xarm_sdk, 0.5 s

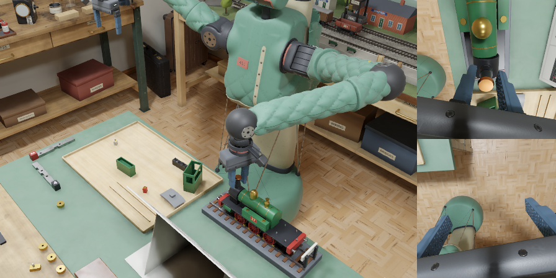R 558 -449 330, 0 0 -100, 0 -100 0, 110. L 846 402 161, 0 -1 -100, 91 -41 0, 30. Base. Camera 1679 924 1047, -64 -49 -60, -61 79 1
right.set_servo_cartesian([558.4, -449.4, 329.9, -179.9, 0.1, 0.0])
right.set_gripper_position(850)
left.set_servo_cartesian([846.4, 401.9, 161.3, 179.9, 0.3, 65.6])
left.set_gripper_position(233)
base.move(0.0, 0.0, 0.0)

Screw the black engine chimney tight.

right.set_servo_cartesian([558.6, -449.2, 330.0, -180.0, 0.2, 0.0])
left.set_servo_cartesian([846.2, 401.8, 163.3, 180.0, 0.2, 116.6])
left.set_gripper_position(1)
base.move(0.1, 0.0, 0.0)
